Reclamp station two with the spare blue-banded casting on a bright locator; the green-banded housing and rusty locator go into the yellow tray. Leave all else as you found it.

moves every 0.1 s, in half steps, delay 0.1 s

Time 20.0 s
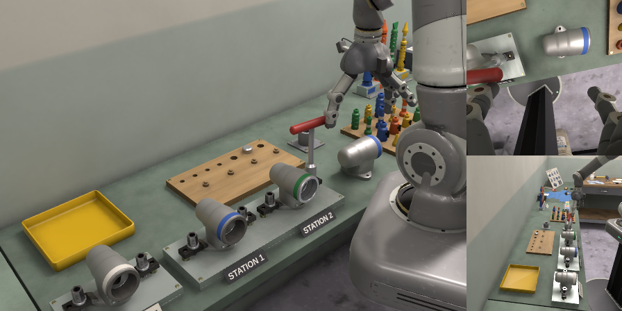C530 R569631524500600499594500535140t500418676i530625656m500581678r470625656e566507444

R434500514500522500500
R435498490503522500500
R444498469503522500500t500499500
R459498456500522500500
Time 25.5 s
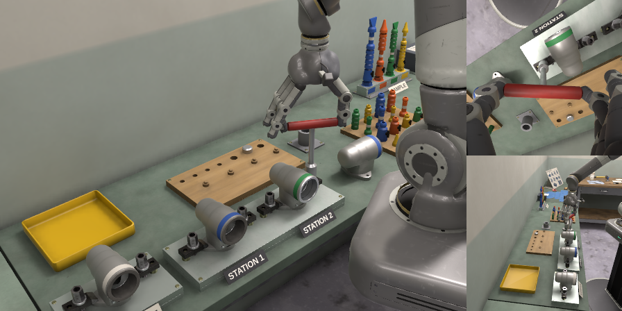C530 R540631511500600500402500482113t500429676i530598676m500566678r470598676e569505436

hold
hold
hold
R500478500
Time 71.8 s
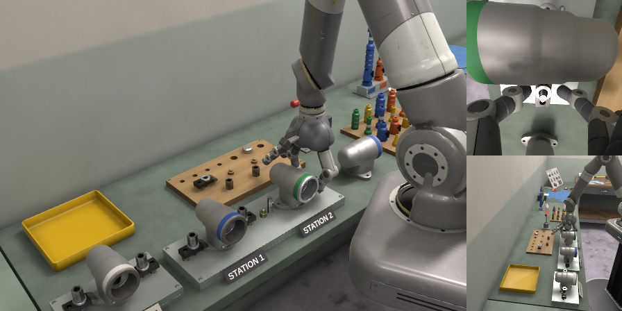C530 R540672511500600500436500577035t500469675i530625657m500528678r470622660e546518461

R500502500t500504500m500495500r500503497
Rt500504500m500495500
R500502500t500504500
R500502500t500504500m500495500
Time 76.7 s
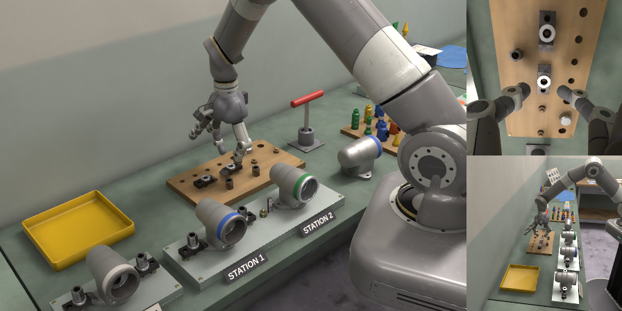C530 R490662538500600500437500577040t500467676i530624658m500530678r470624658e525534466

hold
hold
hold
Rt500494502i500498501m500506502r500497503
Rt500476506i500489508m500519504r500487510
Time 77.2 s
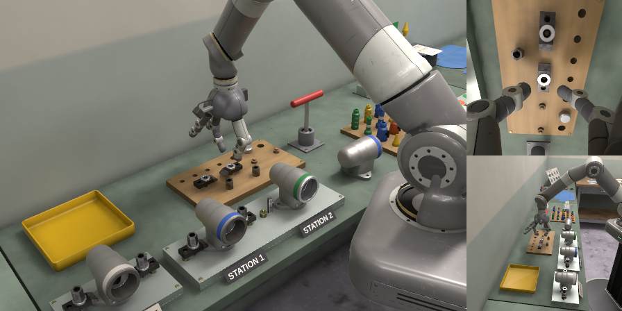C530 R490662537500600500437500577042t500466676i530622659m500531678r470624657e525534466

Rt500458505i500483512m500541504r500476517
Rt500448498i500479513m500546500r500475516
Rt500461495i500485508m500541496r500477512
Ri500493502m500524495
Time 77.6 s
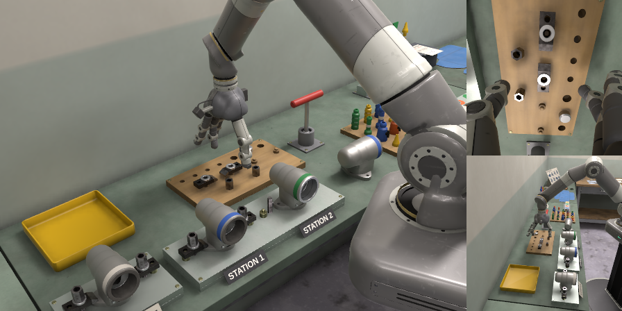C530 R490662537500600500437500577137t500419680i530594678m500579681r470598675e525534466

Rt500488496
Rt500493498r500498501
R500498500t500499499i500496500m500498500r500497501
R500486500t500510499i500486501m500489500r500489500
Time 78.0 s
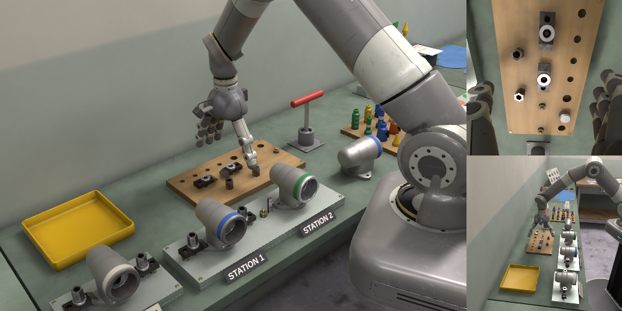C530 R490662537500600500437500577152t500409676i530591677m500588678r470589678e525534466

R501472499500496500500t500512500i500486501m500488500r500488500
R512468487500480500500t500510499i500488500m500490499r500490499
R528474471500464500500t500508499i500489499m500490499r500490499e526468478
R543478458500450500500t500507500i500489500m500489500r500489500
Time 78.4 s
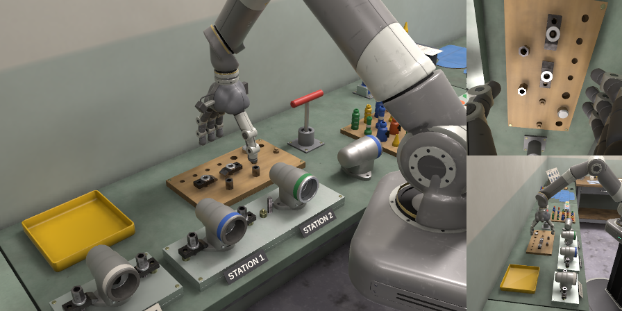C530 R493656534500600500426500567130t500421676i530575678m500575678r470576678e529529463

R551482449499438499500t500506500i500488500m500488500r500488500
R555486445499434499500t500506500i500488500m500488500r500488500
R555488445500434500500t500507500i500488500m500488500r500488500
R554488444500436500500t500508499i500488500m500488500r500488500
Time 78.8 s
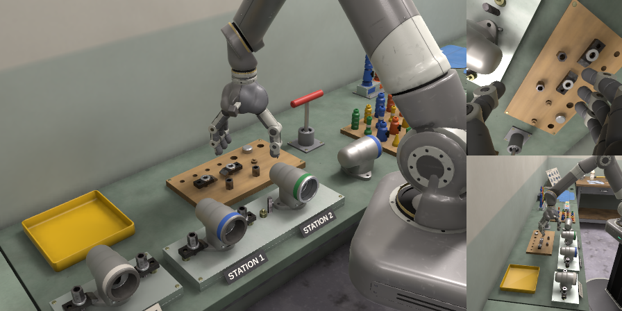C530 R504653523500600501403499524109t500428676i530561678m500560678r470561678e541519457

R557488443499436499500t500509499i500495500m500495500r500495500
R557488443499436499500t500510499i500495500m500495500r500495500
R555488445499436499500t500510500i500497500r500496500
R555488445499436499500t500511500i500497500
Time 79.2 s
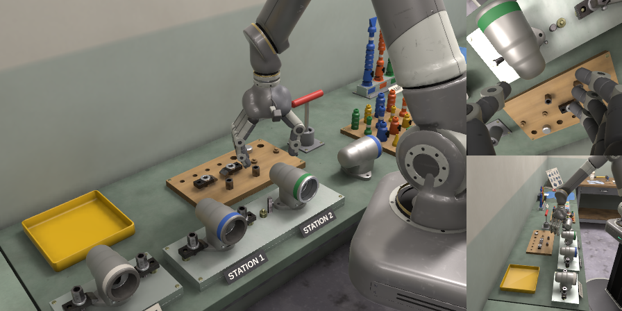C530 R517650510499600500403500475091t500438676i530553678m500553678r470554678e553511450

R553490448499438499500t500502500i500497500m500497500
R544492457499448499500i500499500m500499500
R532492467500462497500t500501500i500499500m500499500r500499500
R517496483499478499500t500508500i500497500m500497500r500496500
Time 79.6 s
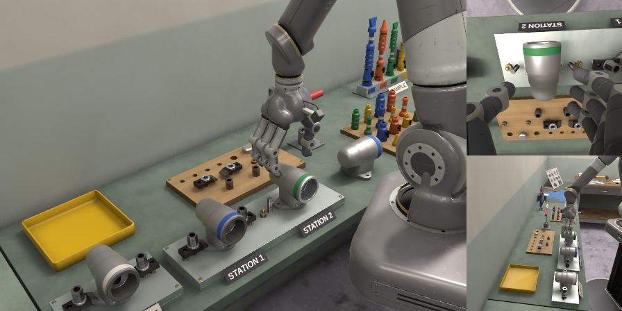C530 R526648500500600501420500439086t500442676i530551678m500551678r470552678e562507442

R506498494t500501500i500499500m500500501r500499500
Rt500505500i500498500m500498500r500498500
Rt500501500i500501500m500502500r500502500
R500502500t500501500
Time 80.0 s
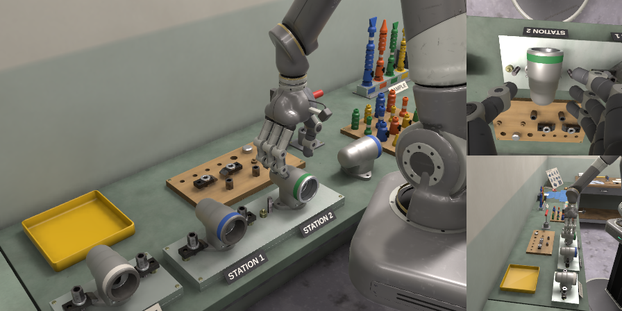C530 R527648500500600500423500437081t500447676i530550678m500550678r470550678e563507442

R500516500
R500532500i500501500
R500544500
R500550500
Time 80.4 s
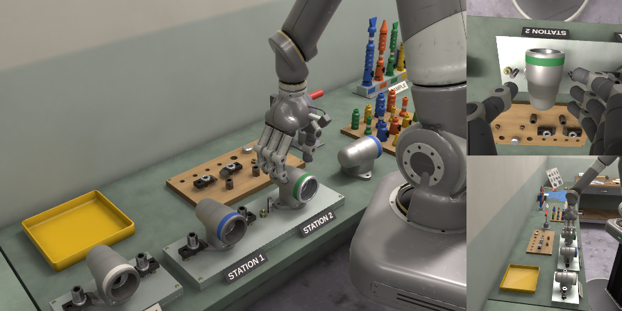C530 R527654500500600499422500437082t500447676i530551678m500552678r470551678e559509446

R500544500
R499532501t500503500i500497500m500498500r500497500
R500518500t500505500i500495500m500495500r500495500
R500508500t500505500
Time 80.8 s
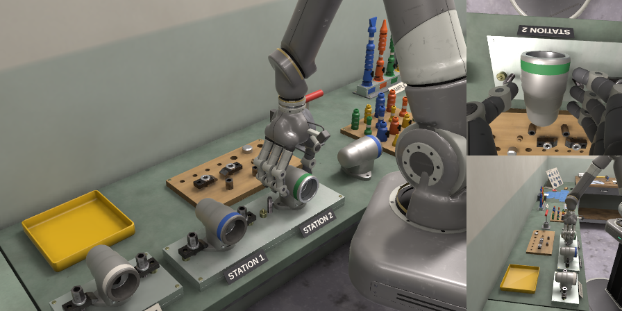C530 R527661500500600500422500437078t500448676i530549678m500550678r470549678e556511451

R500502500t500505500i500495500m500495500r500495500
R500502500t500505500i500495500m500495500r500495500
Rt500505500i500495500m500495500r500495500
R500502500t500505500i500495500m500495500r500495500
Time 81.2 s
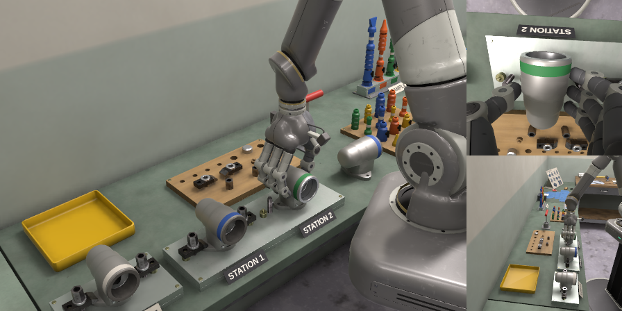C530 R527662500500600500422500437067t500454676i530543678m500544678r470544678e555511452

Rt500505500i500495500m500495500r500495500
Rt500505500i500500499m500495500r500495500
Rt500499500i500501500m500495500r500495500
Rt500499500m500500499r500495500
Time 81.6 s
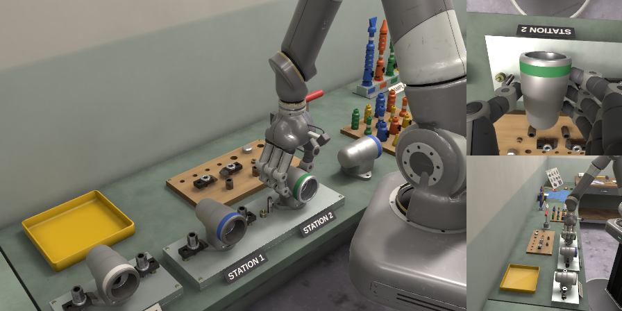C530 R527662500500600500422500437061t500456676i530543678m500541678r470538678e555512452

Rr500495500
R500500500t500509498i500496499m500496499r500497499
Rt500519496i500491499m500490499r500493498
Rt500528493i500486498m500485498r500488497
Rt500527493r500487497
Rt500527493i500486498m500484497r500486497
hold
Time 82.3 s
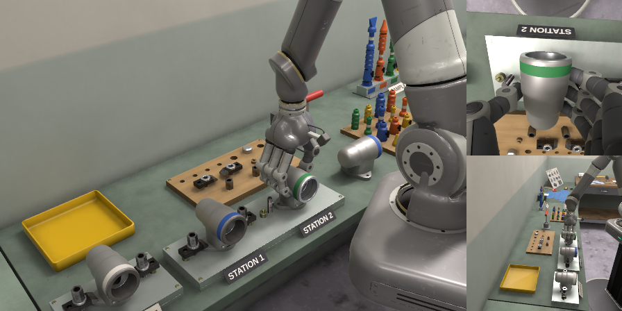C530 R527662500500600500422500437058t500458675i530541678m500539678r470536678e555512452

hold
R500484500
R500464500
R500450500
R499442499
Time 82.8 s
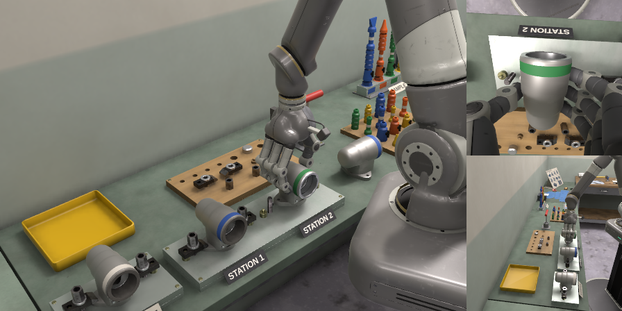C530 R527656500500600500422500437058t500458675i530541678m500539678r470536678e558509448

R480446498
R456454497
R428468492
R406482488
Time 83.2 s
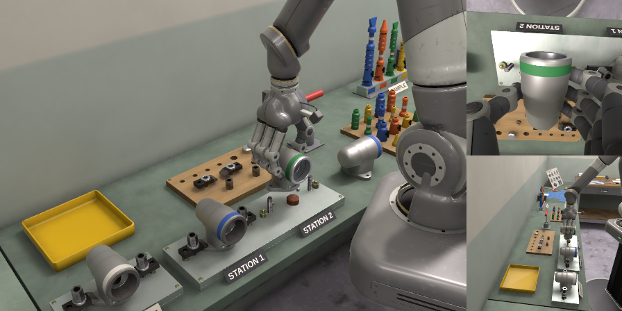C530 R518647499500600500422500437058t500458675i530541678m500539678r470536678e559508443

R396492487
R394496487
R396496487501498501500
R396496487
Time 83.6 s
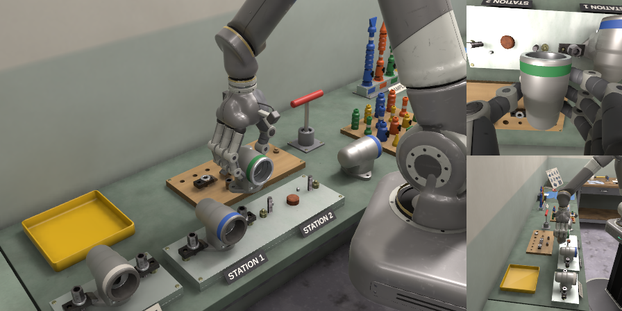C530 R495647496501600500423501437058t500458675i530541678m500539678r470536678e549512446

R395496486
R396496487
R396496487
R396496487
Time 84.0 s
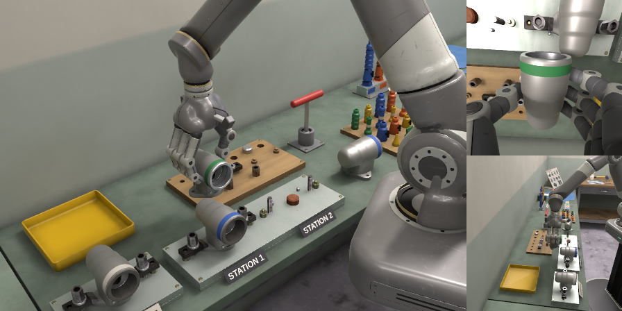C530 R472647493501600500423501436058t500458675i530541678m500539678r470536678e537518449

R396496487e438536501
R396496487
R396494487
R398494488
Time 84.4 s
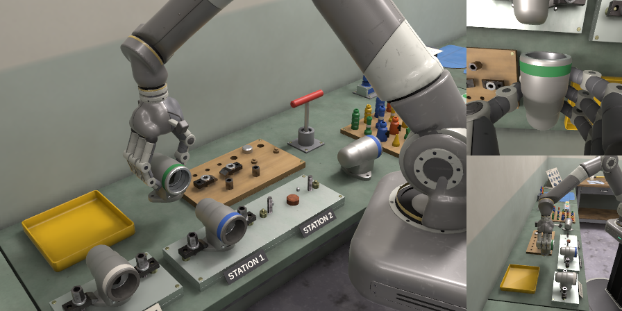C530 R449647490501600500423501436058t500458675i530541678m500539678r470536678e523527450

R398496488
R396496487
R396498487
R396504487
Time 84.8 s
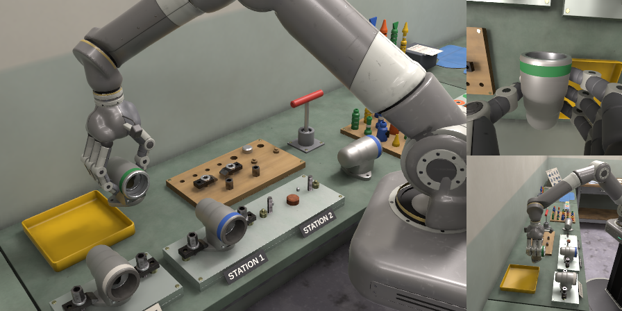C530 R426647487501600500423501436058t500458675i530541678m500539678r470536678e509540450

R412524491501498501500
R432546493
R460550498
R484542499
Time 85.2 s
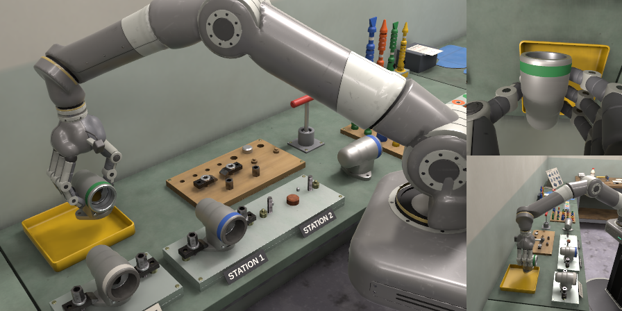C530 R411657485502600500423501436058t500458675i530541678m500539678r470536678e498557451

R497520500
R501504501
hold
hold
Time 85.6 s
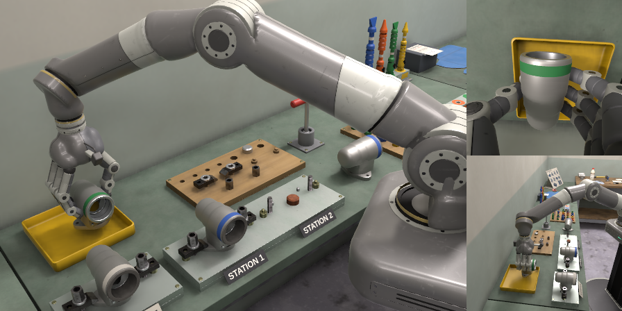C530 R410660486501600501423501436058t500458675i530541678m500539678r470536678e497558451

hold
hold
R501494499
R501492499
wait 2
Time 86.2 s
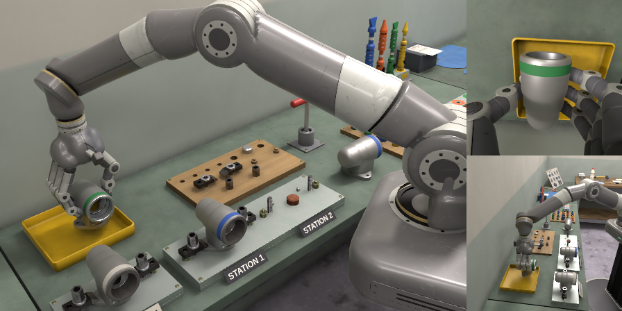C530 R410660485500600501423501436058t500458675i530541678m500539678r470536678e497558451

hold
R500512503
R500528503497500500500
R499532501
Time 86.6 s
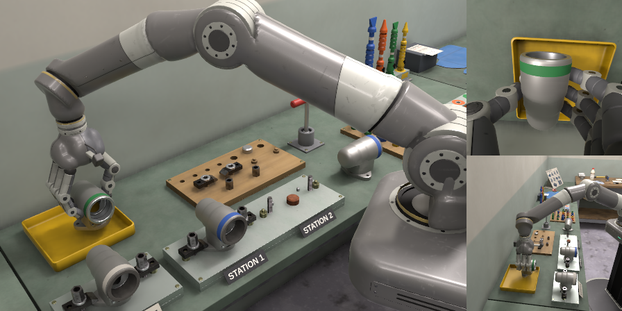C530 R410663486501600500423500436058t500458675i530541678m500539678r470536678e496560452

R500524500
R500514497
R501508499
R500502500
